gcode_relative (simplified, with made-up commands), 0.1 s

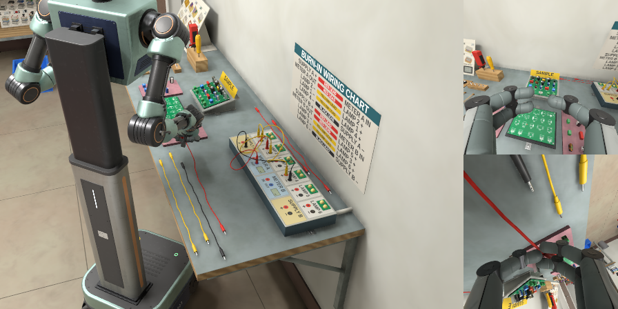R 244 -150 75, 40 43 -81, -38 88 27, 0, tips 0 -7 129, 12 7 131, -12 0 129. L 422 148 323, 77 -54 -33, -57 -82 0, 18, tips 0 18 130, 12 -17 130, -12 -17 130. Base. Camera -1162 -1038 1197, 73 35 -59, 43 -90 0

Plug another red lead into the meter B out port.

T1 G91 G1 X4.0 Y-16.7 Z13.7 A-2.5 B2.4 C2.1 S0.0
T1 M100 (index) 0.0 -1.2 -0.2
T1 M100 (middle) 0.0 -1.2 -0.3
T2 G91 G1 X0.0 Y0.0 Z0.0 A0.0 B0.0 C0.0 S18.5
